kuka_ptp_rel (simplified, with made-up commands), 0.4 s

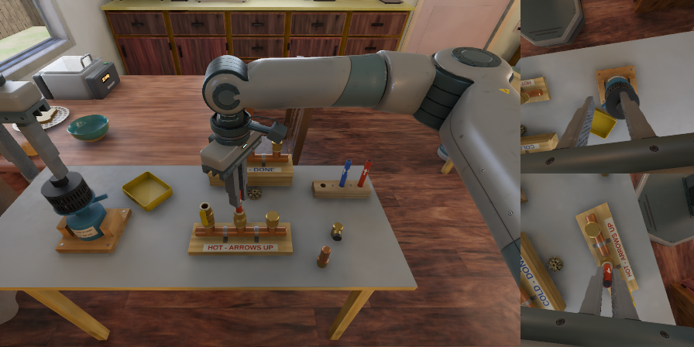R joints 96 11 -90 104 96 -89 33, 515 50 161, 0 0 -100, -86 51 0, 13. L joints 109 68 -90 114 -76 103 -133, 497 410 258, 0 0 -100, 0 100 0, 45. Torso joints 619. Base. Head 0 43. Camera 138 2 589, 73 0 -69, 0 -100 0

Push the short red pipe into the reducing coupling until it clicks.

R: PTP_REL {A1 -1.86, A2 -0.02, A3 -1.23, A4 0.13, A5 -2.14, A6 1.10, A7 0.12}
R: GRIP(0.1)
L: PTP_REL {A1 -0.04, A2 -0.04, A3 -0.02, A4 -0.10, A5 -0.03, A6 -0.02, A7 -0.06}
